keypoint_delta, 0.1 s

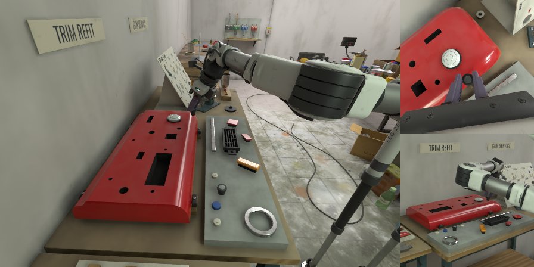R -21 302 710, -41 89 21, 46 0 89, 23. Base. Camera 1275, 1 51 86, 100 -3 0

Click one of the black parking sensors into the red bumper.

R459501472507498511483498473
